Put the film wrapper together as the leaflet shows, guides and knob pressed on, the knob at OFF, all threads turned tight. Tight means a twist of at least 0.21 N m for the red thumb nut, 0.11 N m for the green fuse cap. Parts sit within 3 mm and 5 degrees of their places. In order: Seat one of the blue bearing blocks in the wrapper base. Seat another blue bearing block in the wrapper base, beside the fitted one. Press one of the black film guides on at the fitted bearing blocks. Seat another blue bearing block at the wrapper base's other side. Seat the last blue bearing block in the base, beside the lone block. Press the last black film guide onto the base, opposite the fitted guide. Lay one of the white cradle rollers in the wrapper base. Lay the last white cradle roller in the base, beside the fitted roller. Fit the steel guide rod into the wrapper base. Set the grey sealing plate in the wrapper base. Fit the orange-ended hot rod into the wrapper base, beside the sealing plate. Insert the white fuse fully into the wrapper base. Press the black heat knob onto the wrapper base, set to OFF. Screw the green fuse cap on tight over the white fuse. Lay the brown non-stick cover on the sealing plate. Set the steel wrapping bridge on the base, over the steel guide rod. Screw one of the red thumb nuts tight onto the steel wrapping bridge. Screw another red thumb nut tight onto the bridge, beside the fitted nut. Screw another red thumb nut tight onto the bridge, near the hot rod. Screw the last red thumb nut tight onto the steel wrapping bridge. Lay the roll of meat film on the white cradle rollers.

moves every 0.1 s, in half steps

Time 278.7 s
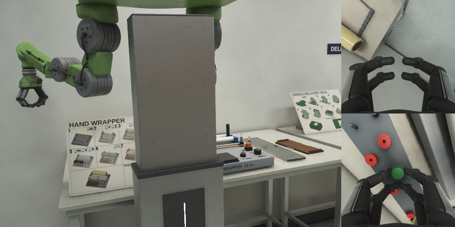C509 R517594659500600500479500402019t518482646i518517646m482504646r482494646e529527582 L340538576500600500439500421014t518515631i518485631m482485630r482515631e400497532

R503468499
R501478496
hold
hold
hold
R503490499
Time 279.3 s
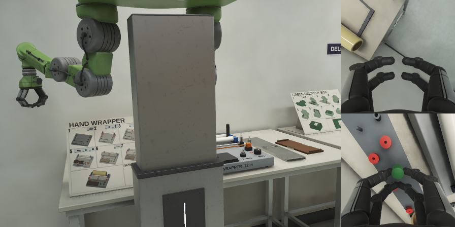C509 R517591659500600500479500402019t518482646i518517646m482504646r482494646e529526582 L340539576500600500439500421014t518515631i518485631m482485630r482515631e400497532

R503484499
R503480499
R503482499
R503488499
hold
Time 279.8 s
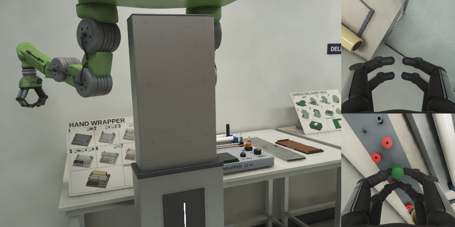C509 R517587659501600500479500402019t518482646i518517646m482504646r482494646e529525582 L340538576500600500439500421014t518515631i518485631m482485630r482515631e400497532

hold
hold
B500499500
B498494500
B494486500
B491478500
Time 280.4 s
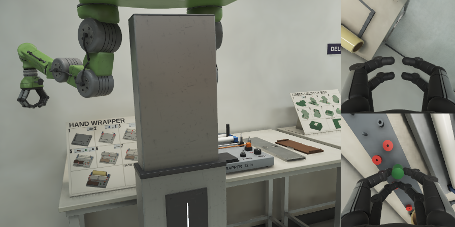C509 R520587659501600500479500402019t518482646i518517646m482504646r482494646e531525582 L343539576501600500439500421014t518515631i518485631m482485630r482515631e403496531

B488470500
B485463501
B483457501
B481451500
B479446500
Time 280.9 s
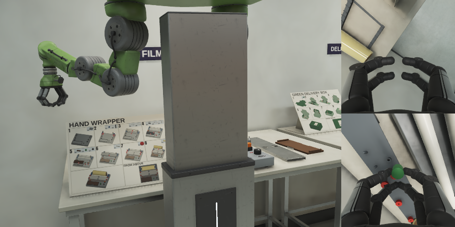C509 R545587657501600500479500402019t518482646i518517646m482504646r482494646e553525581 L368538575500600500439500421014t518515631i518485631m482485630r482515631e425496530

B477442501
B475439501
R503498497 B474436501
B474433500
B474432500
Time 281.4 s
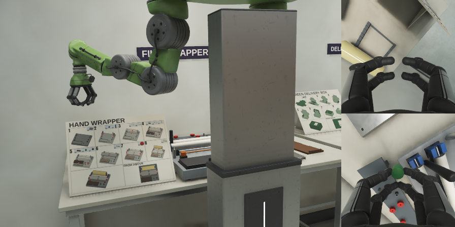C509 R577587655501600500480500402019t518482646i518517646m482504646r482494646e589525579 L400538572500600500439500420014t518515631i518485631m482485630r482515631e460496527

B473433501
B473434501
B474436501
B476438500
B477441501
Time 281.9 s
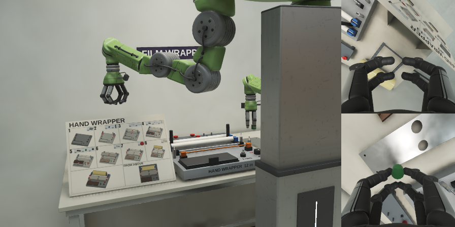C509 R618587653500600500480500402019t518482646i518517646m482504646r482494646e626525577 L441538569500600500440500420014t518515631i518485631m482485630r482515631e497497525

B479446501
B480451501
B483456500
B485463500
B488470500
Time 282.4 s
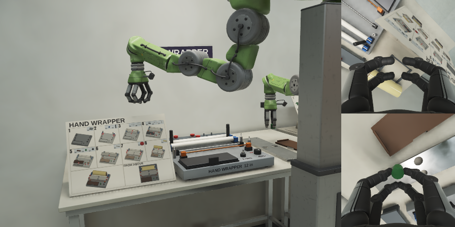C509 R643587652500600500480500402019t518482646i518517646m482504646r482494646e653525575 L467538568500600500440499420014t518515631i518485631m482485630r482515631e525497523

B491477500
B494484500
B497492500
hold
hold
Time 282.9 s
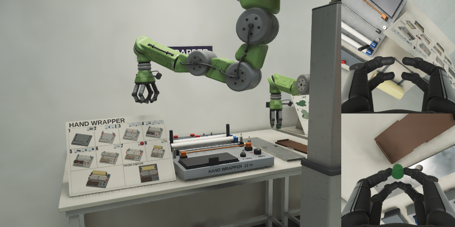C509 R649587651500600500480500402019t518482646i518517646m482504646r482494646e661525575 L473538567500600500440500420014t518515631i518485631m482485630r482515631e532497523

hold
hold
hold
hold
hold
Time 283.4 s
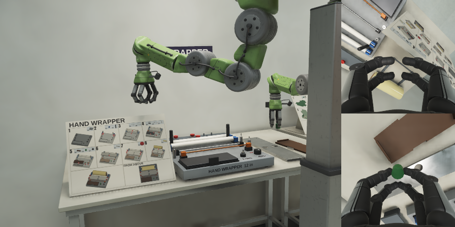C509 R649587651500600500480500402019t518482646i518517646m482504646r482494646e661525575 L472538567500600500440500420014t518515631i518485631m482485630r482515631e532497523

hold
hold
hold
hold
hold
hold
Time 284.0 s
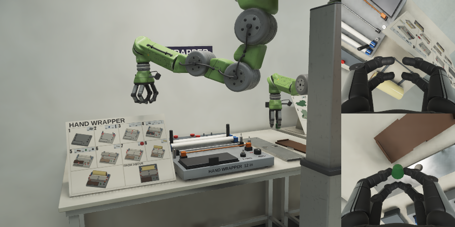C509 R648587651501600500480500402019t518482646i518517646m482504646r482494646e661525575 L472539567500600500440500420014t518515631i518485631m482485630r482515631e532497523

hold
hold
R501480496500498500500
R498462493500494500500
R488462479500484500500
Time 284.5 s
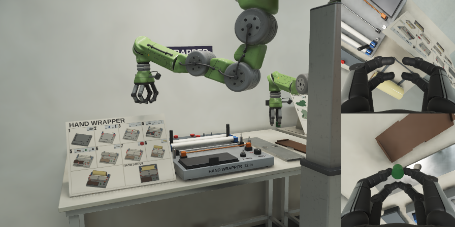C509 R648583651500600500482500402019t518482646i518517646m482504646r482494646e661524574 L472539567500600500440500420014t518515631i518485631m482485630r482515631e532497523

R478476465500472500500
R474488459500464500500
R474498458500462500500
R474502458498464499500
R474502459497464501500
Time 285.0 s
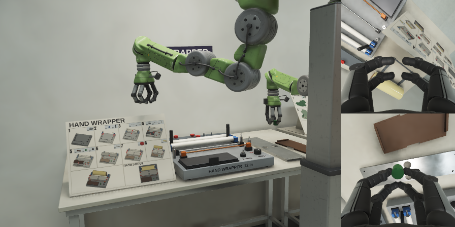C509 R641580641501600500512500401019t518482646i518517646m482504646r482494646e659525566 L472538567500600500440500420014t518515631i518485631m482485630r482515631e532497523

R473502461499462502500
R474504459500462500500
R474502458498462499500
R474500458497464501500
R474502458499464502500
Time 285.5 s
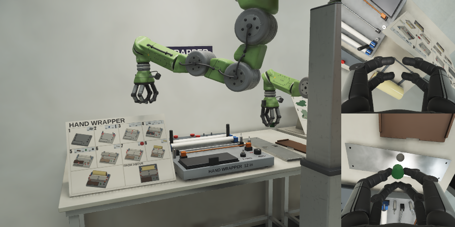C509 R634581630500600500545500411019t518482646i518517646m482504646r482494646e658527557 L472538567500600500440500420014t518515631i518485631m482485630r482515631e532496523

R474504459500464500500
R474502459500462500500
R474502459500462500500
R474502459499464502500
R474502458497464501500
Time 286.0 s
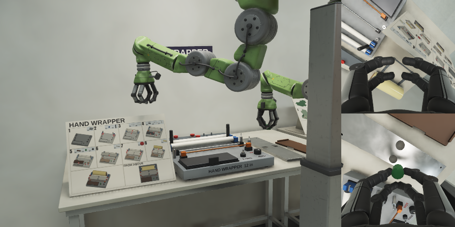C509 R626582620500600500573500431019t518482646i518517646m482504646r482494646e657528549 L472539567500600500440500420014t518515631i518485631m482485630r482515631e532496523

R474502458500462500500
R474502459500462500500
R474502459499464502500
R474502459499464502500
R474502459500464500500
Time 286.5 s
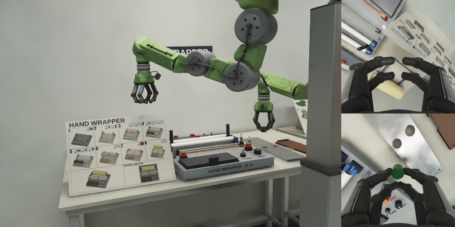C509 R619582610500600500590500457019t518482646i518517646m482504646r482494646e657529542 L472539567500600500440500420014t518515631i518485631m482485630r482515631e532497523

R474502459498464499500
R474502458497462501500
R477502461499464502500
R487500477499478502500
R497500491
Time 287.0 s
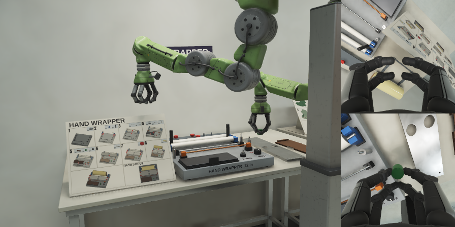C509 R612583599500600500599500490019t518482646i518517646m482504646r482494646e658529538 L472539567500600500440500420014t518515631i518485631m482485630r482515631e532497523

hold
hold
hold
hold
hold
R504496499
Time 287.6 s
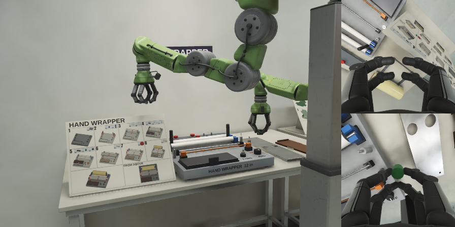C509 R612583599500600499599500490019t518482646i518517646m482504646r482494646e658529538 L472539567500600500440500420014t518515631i518485631m482485630r482515631e532497523

hold
hold
hold
R489502482500484500500
R478502465502470501500
R474502458502464501500
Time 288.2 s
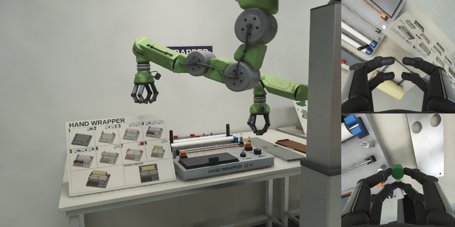C509 R609583596500600500600500500019t518482646i518517646m482504646r482494646e658528536 L472539567500600500440500420014t518515631i518485631m482485630r482515631e532497523

R474502458500462500500
R474502458500462500500
R474502459500462500500
R474502459499462502500
R474502459499464502500
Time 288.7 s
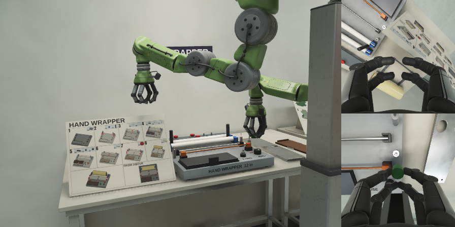C509 R602584585500600500594500535019t518482646i518517646m482504646r482494646e658528533 L472539567500600500440500420014t518515631i518485631m482485630r482515631e532497523

R474500459499464502500
R474500458500462500500
R474502458500462500500
R474502459500464500500
R474502459499464502500
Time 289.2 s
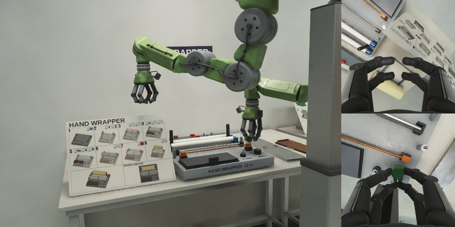C509 R595585576500600500579500562019t518482646i518517646m482504646r482494646e657528531 L472539567500600500440500420014t518515631i518485631m482485630r482515631e532497523

R474502459499464502500
R476502458500464500500
R475502460500464500500
R478504465499468502500
R482506471499474502500
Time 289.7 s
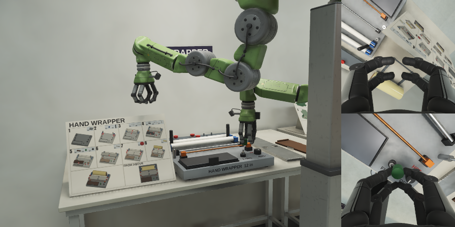C509 R587586564499600500552500586019t518482646i518517646m482504646r482494646e656527529 L472539567500600500440500420014t518515631i518485631m482485630r482515631e532497523

R491514482498484499500
R498520493
R503514499499500502500
hold
R504500499
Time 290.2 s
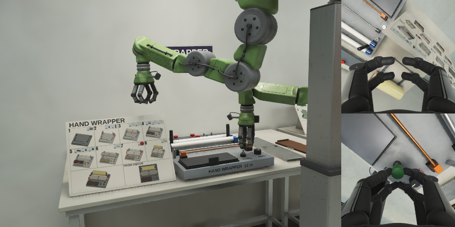C509 R585589562499600500545501589019t518482646i518517646m482504646r482494646e655529529 L472539567500600500440500420014t518515631i518485631m482485630r482515631e532497523

hold
hold
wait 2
R501502496
R499504496
R501504496
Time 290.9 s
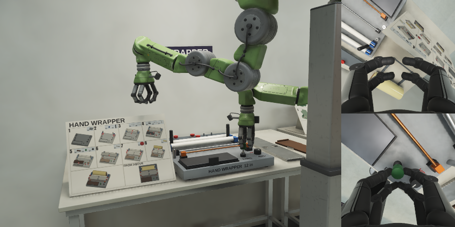C509 R585590562499600500546501589019t518482646i518517646m482504646r482494646e655529529 L472539567500600500440500420014t518515631i518485631m482485630r482515631e532497523

R501504496
R503508499
R503512499
R503512499
R503512499
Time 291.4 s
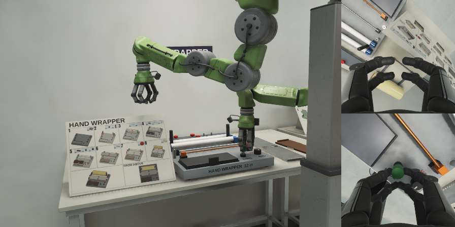C509 R585592562499600500546501589019t518482646i518517646m482504646r482494646e655530529 L472539567500600500440500420014t518515631i518485631m482485630r482515631e532497523

R503508499
R503506499
R503506499
R503506499
hold
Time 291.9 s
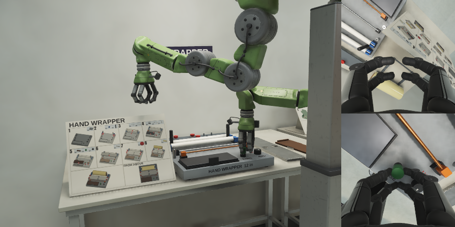C509 R585594562499600500546501589019t518482646i518517646m482504646r482494646e655531529 L472539567500600500440500420014t518515631i518485631m482485630r482515631e532497523

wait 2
R503500499
hold
R503500499
R503502499500504500500e497496501
R499502496500522500500e497498501
R498500493500546500500
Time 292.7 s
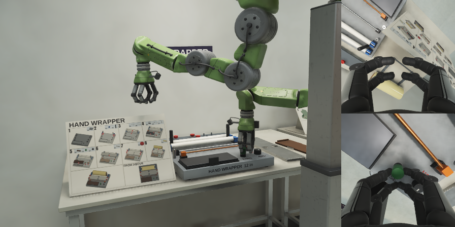C509 R585595562499600500552501586019t518482646i518517646m482504646r482494646e655530529 L472538567500600500440500420014t518515631i518485631m482485630r482515631e532496523

R495500490500574500500
R491502489500596500500
R489500490500606500500
R487500494500608500500
R487502496500610500500
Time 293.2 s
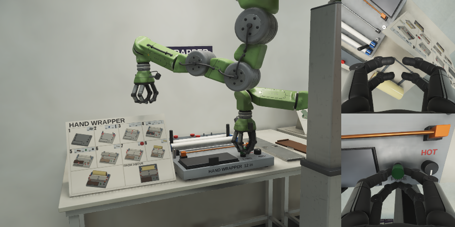C509 R582595560500600500598500519019t518482646i518517646m482504646r482494646e653533529 L472539567500600500440500420014t518515631i518485631m482485630r482515631e532496523

R485500499500610500500
R487500502500608500500
R488500504500608500500
R489502509499610502500
R490500509501610503500
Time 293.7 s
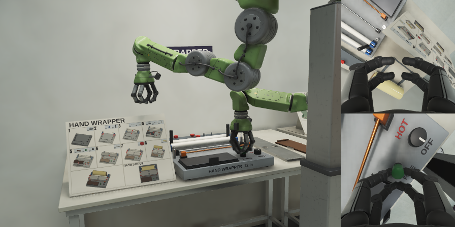C509 R578595561500600500568500427019t518482646i518517646m482504646r482494646e649537531 L472539567500600500440500420014t518515631i518485631m482485630r482515631e532496523

R494500513500608500500
R497502514500608500500
R499500515500608500500
R503500516500608500500e494504506
R506500515499610502500e498504506
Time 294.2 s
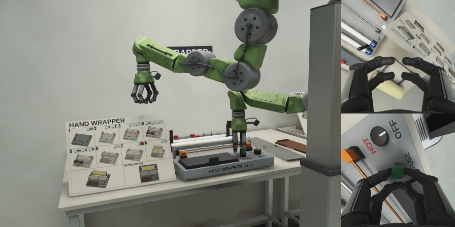C509 R577595565501600500476500403019t518482646i518517646m482504646r482494646e646539533 L472539567500600500440500420014t518515631i518485631m482485630r482515631e532496523

R510502514502610501500e501504504
R513502511502608501500e503508503
R514502509500608500500
R516502508499610502500
R518502504500610500500
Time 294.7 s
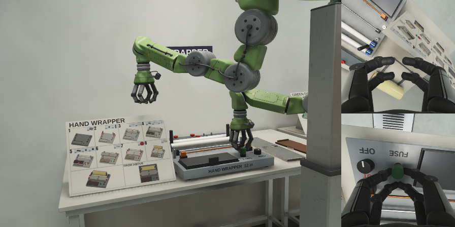C509 R580595568500600499405500468019t518482646i518517646m482504646r482494646e648541534 L472538567500600500440500420014t518515631i518485631m482485630r482515631e532497523

R519502500502610501500
R518502498502608501500
R516502495500608500500
R515502492500606500500
R513502492500588500500
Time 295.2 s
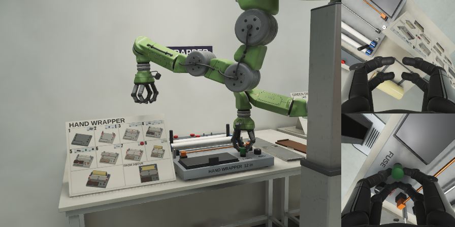C509 R583595567500600499421501561019t518482646i518517646m482504646r482494646e651545532 L472538567500600500440500420014t518515631i518485631m482485630r482515631e532497523

R509502492500564500500
R506502496500534500500
hold
hold
Rt500513495i500481492m500479489r500520489
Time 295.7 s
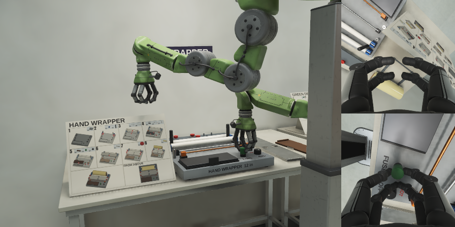C509 R584595566500600499443501582019t518482646i518517646m482504646r482494646e652546532 L472538567500600500440500420014t518515631i518485631m482485630r482515631e532497523

Rt500504499i500493498m500493497r500507497
Rt500499500i500501500m500501500r500499500
Rt500499500r500499500
Rt500499500i500502500m500501500r500498500
Rt500498500i500502500m500502500r500498500
Rt500494500i500506500m500507500r500493500
Rt500488500i500511501m500517500r500483500
